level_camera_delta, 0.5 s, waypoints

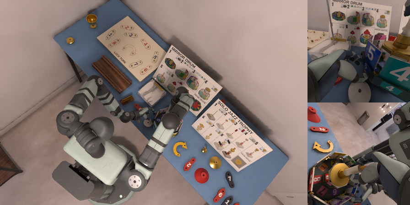R 222 1386 400, -1 100 0, -47 -1 -88, 30, tips 13 18 105, 20 60 105, 6 61 105, -8 34 55. L 128 1531 446, 76 57 -30, -37 0 -93, 36, tips 13 -15 105, 21 -64 105, 5 -64 105, -8 -34 55. Base. Camera 1586, 8 94 33, 100 -9 0

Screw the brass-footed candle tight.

R500500500500500500485t499508500i500490500m500492500r500500500 L501500499500500500501t502500499i499500501m500500500r500500500 B500500500
